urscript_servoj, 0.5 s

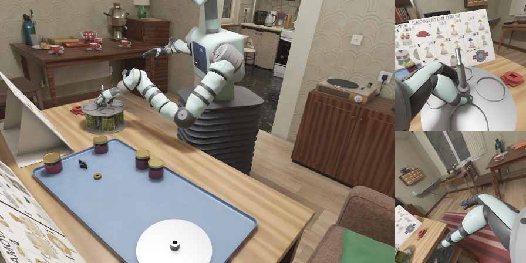R joints -49 28 53 138 109 -39 59, 274 -446 223, 72 63 -29, 63 -77 -11, 81, tips 13 -10 103, 18 89 104, 3 90 105. L joints 46 22 -35 105 33 -93 121, 579 27 113, 30 -52 -80, -89 -46 -4, 37, tips 13 -15 104, 17 -64 106, 4 -64 105. Torso joints 193. Base. Camera 617 1276 607, -34 -82 -45, -94 34 8
servoj([-0.8471, 0.4913, 0.9200, 2.4170, 1.8977, -0.6782, 1.0289]) # right
rq_move(0) # right
set_thumb([0.013, -0.010, 0.103]) # right
set_index([0.018, 0.089, 0.104]) # right
set_middle([0.003, 0.090, 0.105]) # right
servoj([0.8077, 0.3765, -0.6192, 1.8359, 0.5802, -1.6242, 2.1033]) # left
rq_move(139) # left
set_thumb([0.013, -0.015, 0.104]) # left
set_index([0.017, -0.064, 0.106]) # left
set_middle([0.004, -0.064, 0.105]) # left
set_torso([0.193])
set_base([0.000, 0.000, 0.0000])

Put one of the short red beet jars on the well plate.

servoj([-0.8475, 0.4909, 0.9203, 2.4179, 1.8975, -0.6781, 1.0291]) # right
servoj([0.7894, 0.3987, -0.5913, 1.8879, 0.6137, -1.6588, 2.0973]) # left
rq_move(81) # left
set_thumb([0.013, -0.003, 0.104]) # left
set_index([0.018, -0.076, 0.106]) # left
set_middle([0.004, -0.076, 0.105]) # left
set_base([0.000, 0.000, -0.0006])
